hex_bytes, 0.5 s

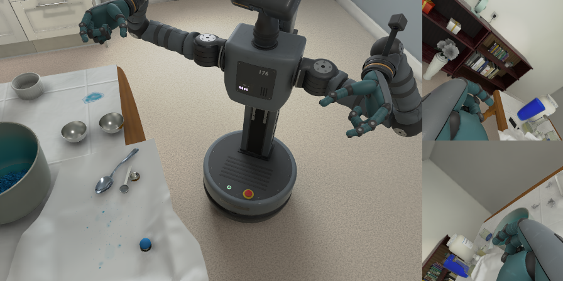R -254 437 687, 24 10 -97, -97 0 -24, 49, tips 15 2 125, 15 90 125, 6 44 74, -10 40 66, -21 39 60. L 244 455 435, -91 18 -39, -40 -7 91, 46, tips 15 -4 124, 15 -86 125, 6 -44 75, -10 -41 66, -21 -39 60. Camera 741, 0 77 64, 100 0 0

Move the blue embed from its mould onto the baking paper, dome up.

6CA864BA29B3667737BC38008AB80380077A80380080080080080080080080080071A89BC0669A579C9BC6C7FF76B802801899802800800800800800800800800800
